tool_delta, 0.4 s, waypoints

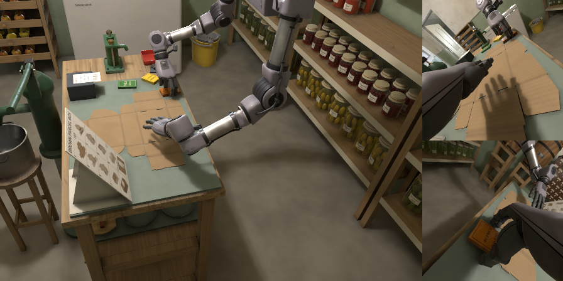R -138 893 1374, 0 100 0, 43 0 -90, 74, tips 15 2 125, 25 91 126, 5 91 125, -11 40 67, -27 37 60. L -120 896 1015, -10 98 16, 53 19 -83, 29, tips 55 -104 74, 30 -143 97, 5 -153 102, -20 -144 97, -44 -119 89. Base. Camera 1726, 4 66 75, 100 -6 0

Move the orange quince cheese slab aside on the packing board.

R500500511500500500501t500500499i500500500m500500500r500500500l500500500 L500500500500500500501t501500500i500500500m500500500r500500501l500498497 B500500500
